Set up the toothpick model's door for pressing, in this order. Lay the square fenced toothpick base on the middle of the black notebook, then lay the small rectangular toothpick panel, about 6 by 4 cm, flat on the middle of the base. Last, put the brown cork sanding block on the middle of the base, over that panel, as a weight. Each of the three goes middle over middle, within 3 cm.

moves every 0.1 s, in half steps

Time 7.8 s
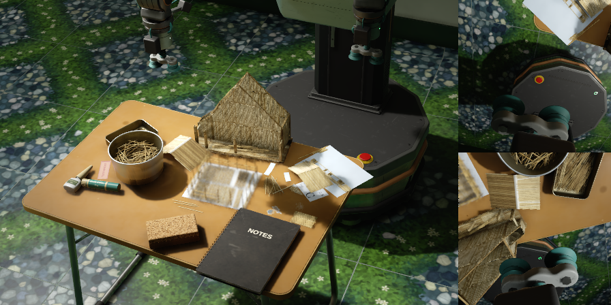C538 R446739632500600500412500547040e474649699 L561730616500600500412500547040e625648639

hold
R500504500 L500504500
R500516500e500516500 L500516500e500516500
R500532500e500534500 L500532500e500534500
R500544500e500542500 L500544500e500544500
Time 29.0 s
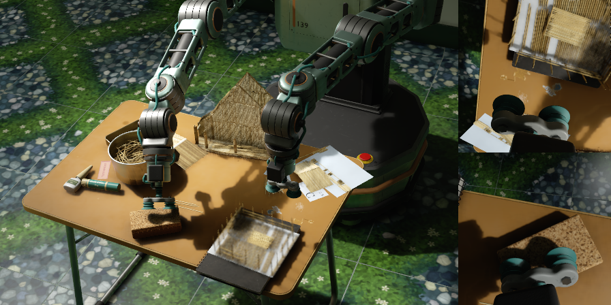C538 R442788561496575434400500505040e468731670 L510772556500600500412500547040e558722624

R497516487496504499500
R510508488499504502500
R523506488500506500500
R534504487500510500500
R537504486500510500500
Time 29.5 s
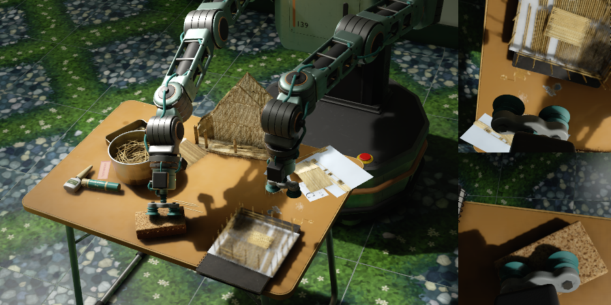C538 R444790558493573432401500510040e472736668 L510772556500600500412500547040e558722624

R535504485502510501500
R527502489502508501500
R519492502500500500500
R507482516500492500500
R496476527503480500500
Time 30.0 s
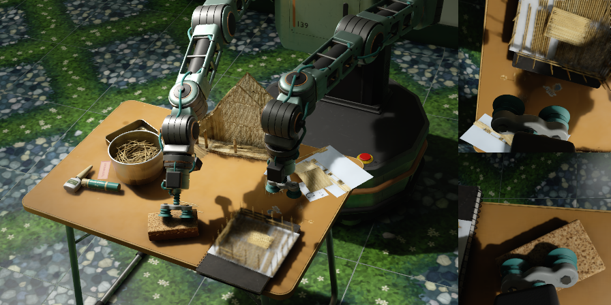C538 R451788557491573433401500514040e475730668 L510772556500600500412500547040e558722624

R489476532504470501500
R486482533506468499500
R486488530504472498500
R490494518501484498500
R498498506500494500500
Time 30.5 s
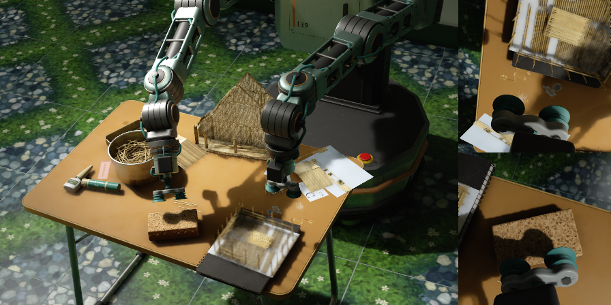C538 R448784565507576435401500490040e466722672 L510772556500600500412500547040e558722624

R500498500
hold
hold
hold
R506510492503502500460
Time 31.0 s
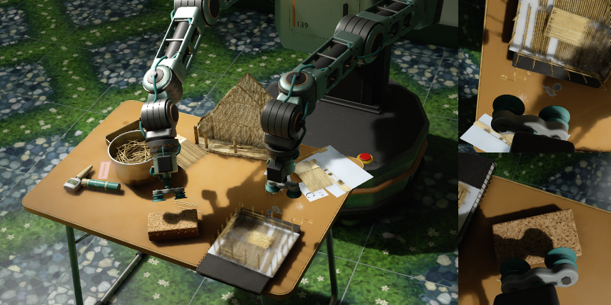C538 R448783565507576435401500489040e466722672 L510772556500600500412500547040e558722624

R511522486506504499500
R511528483507506501500
R506524484506506502500
R503520487
R502516491
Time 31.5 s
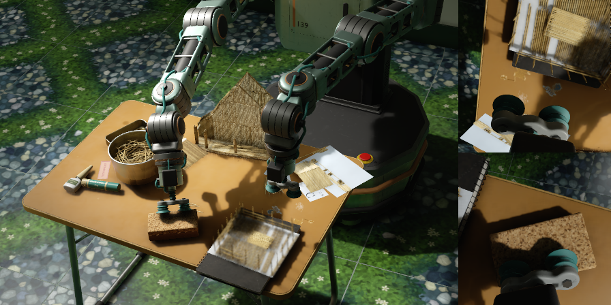C538 R450790561504579438400500493000e470734669 L510772556500600500412500547040e558722624

R501510496501502498500
hold
R501506506503500500500
R500506510504500501500
R500508513507500501500
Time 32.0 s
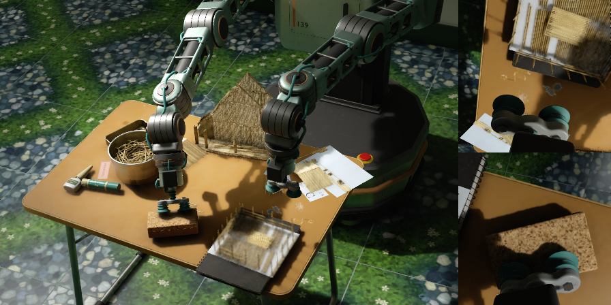C538 R450790562504580441400500494000e471736669 L510772556500600500412500547040e558722624

R500510513510500500500
R500510513510500500500
R500510510507500501500
R499510507
hold
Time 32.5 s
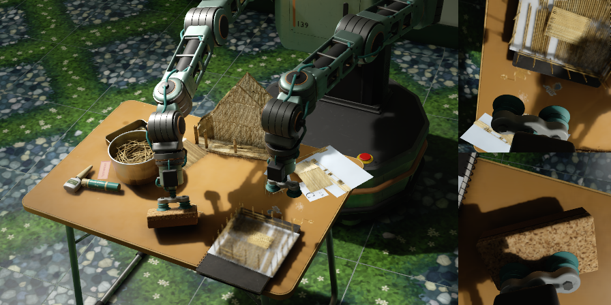C538 R450791564503584446400500494000e471735669 L510772556500600500411500547040e558722624

hold
R502492501
R505472504503500500500
R515454513506506499500
R528450523510512498500
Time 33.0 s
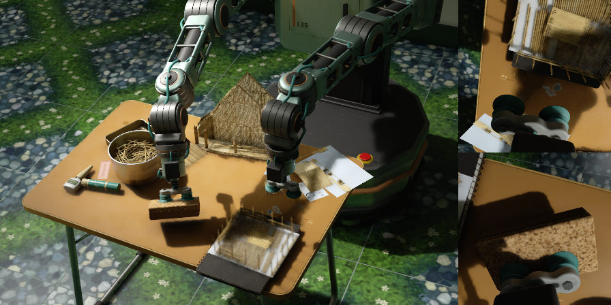C538 R452785566502586449400501497000e472727669 L510772556500600500412500547040e558723624

R537466533515518497500
R544486538522524495500
R548496539525526495500
R550500541524526496500
R550502541524526496500
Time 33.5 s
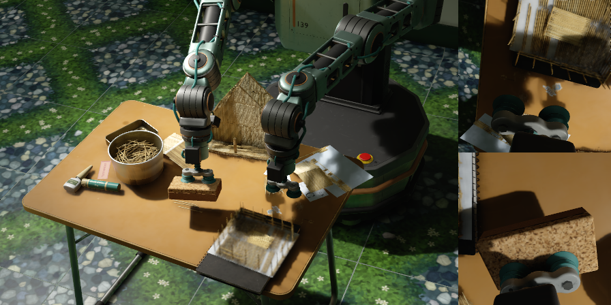C538 R464781576497594466402503518000e481712670 L510772556500600500412500547040e558723624

R550502541522526495500
R548504542522526495500
R547504541524526496500
R545516537522524495500
R540530533519522495500
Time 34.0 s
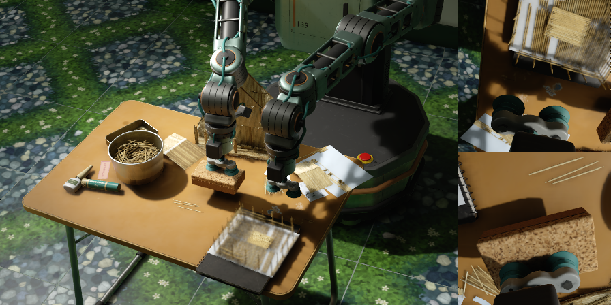C538 R477783587495599489409501542000e489708670 L510772556500600500412500547040e558722624

R528538523513514497500
R515540513
R506532505
R502522501
hold
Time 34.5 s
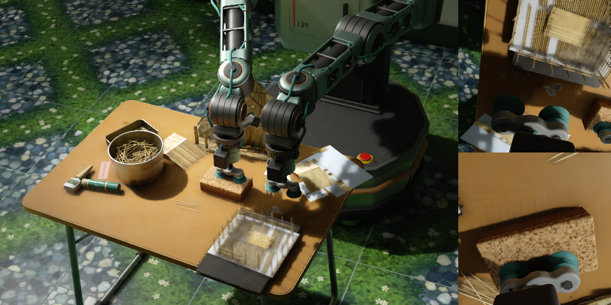C538 R481792591496600494412500548000e491711669 L510772556500600500412500547040e558722624

R500504500
hold
hold
R500504500500500500530
hold
hold
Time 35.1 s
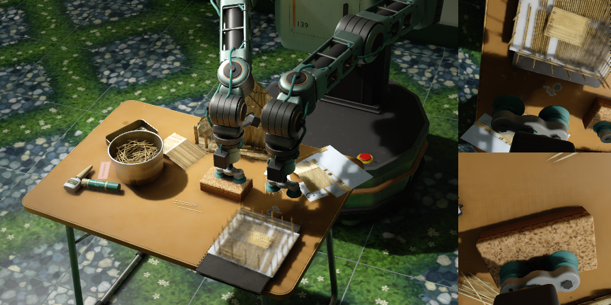C538 R481792591497600494412500548040e491711669 L510772556500600500412500547040e558722624

hold
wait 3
R498498499
R498488499
R500474500
R496454502 L495500506497500500500
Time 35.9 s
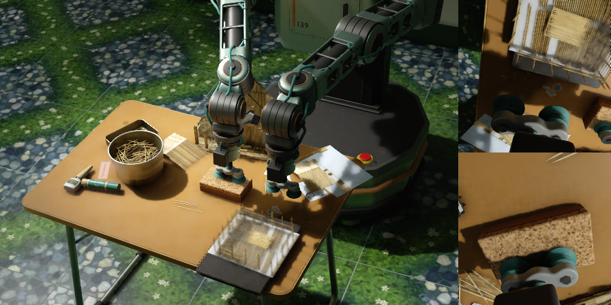C538 R481790590497600494412500548040e491709670 L510773556500600500412500547040e558723624

R488430508 L486502517
R471424520 L473504532496500502500
R449432533504498498500 L459508550492500504500
R433446544 L449510562491500505500
R423462550504500498500 L444512568491500505500
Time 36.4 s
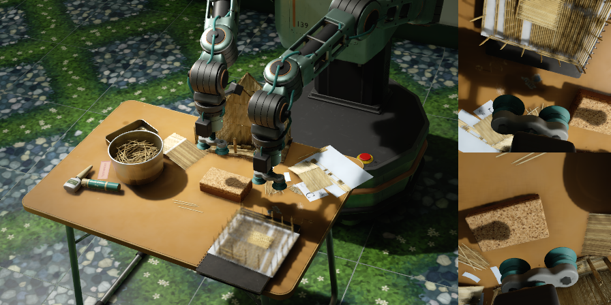C538 R470772597497600496412500547040e486696677 L501775566497600495411500547040e555709631

R418472552504500498500 L443512570488500505500
R417474554504500498500 L440512570488500505500
R421472552504500498500 L441512568491500505500
R425474547504500498500 L447512565491500505500e482488529
R436480540 L457510553493500505500e485494521
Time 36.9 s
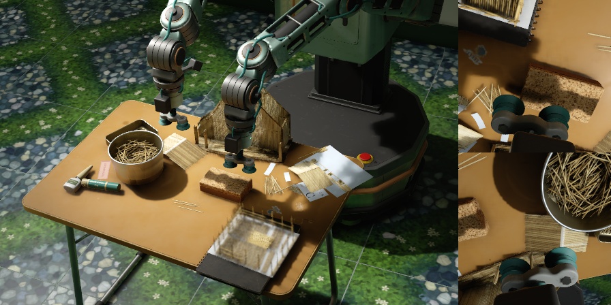C538 R448764612500600499412500547040e474687686 L486778586492598484411500546040e550701642

R455486530503500500500 L470506537496500502500
R475490518 L482504522
R489496507
hold
hold
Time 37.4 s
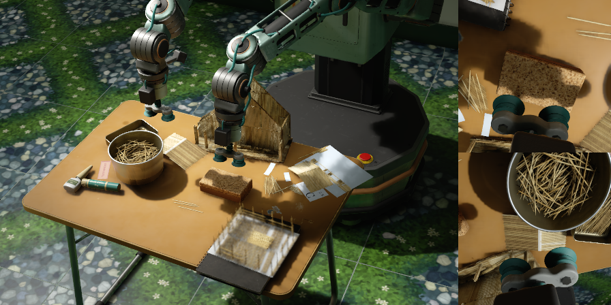C538 R442762616500600500412500547040e472685689 L481779591491598482411501546040e547701645

L500500500
L500506500500502500460
L498518499
L498532499
L497544500500502500500
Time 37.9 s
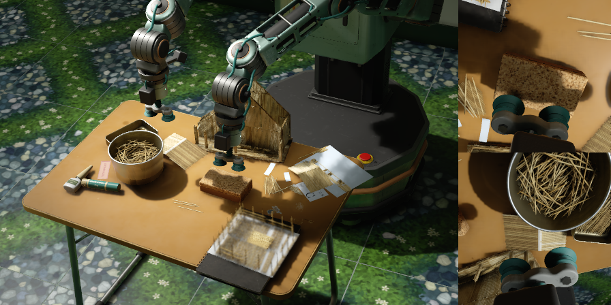C538 R442762616500600500412500547040e472685689 L481783591491598482412501547000e547703644

L499542502
L500534500
L500524500
L500518500
L500510500
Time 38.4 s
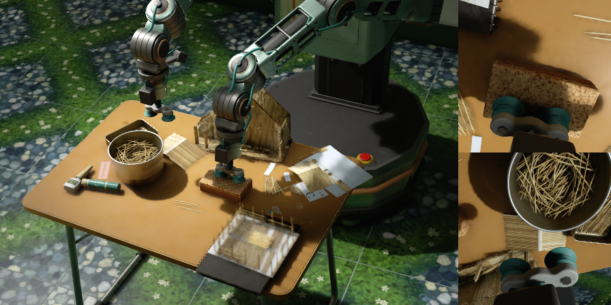C538 R442762616500600500412500547040e472685689 L481792591491598482412500548000e545708642

hold
L500504500
hold
hold
L500486500
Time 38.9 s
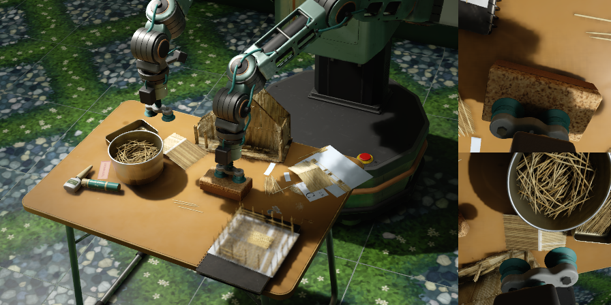C538 R442762616500600500412500547040e472685689 L481792591491598483412500548000e545708642

L500468500499502502500
L500442500497500503500
L503424497496500502500
L507416482496500502500
L512422466495500503500
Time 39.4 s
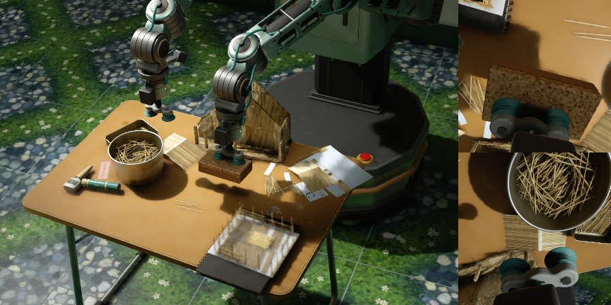C538 R442762616500600500412500547040e472685689 L481776589490598481412500548000e548700645

L523448441493500505500
L529474420493500505500
L534494411495500503500
L535502410493500502500
L534504411492498504500
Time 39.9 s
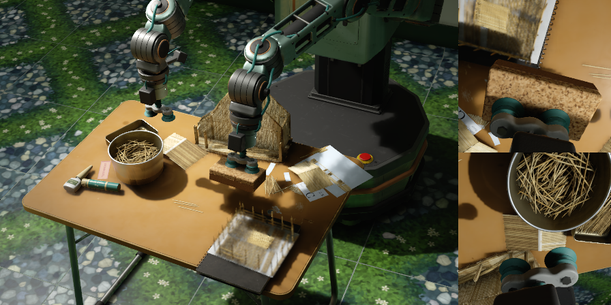C538 R442762616500600500412500547040e472685689 L488769571487597478413500548000e553704637

L534504411492498504500
L532506417492500504500
L527508423493500505500
L520512441495500503500
L512514463
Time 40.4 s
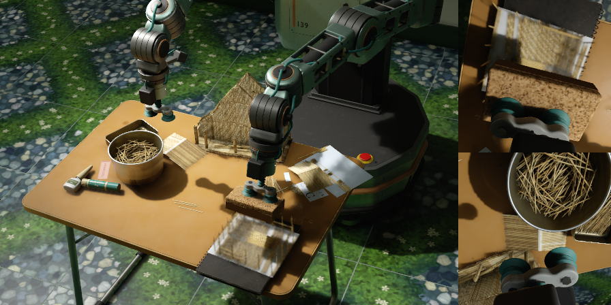C538 R442762616500600500412500547040e472685689 L497771547484595472412499548000e555721627

L504508483
hold
hold
hold
L500514497
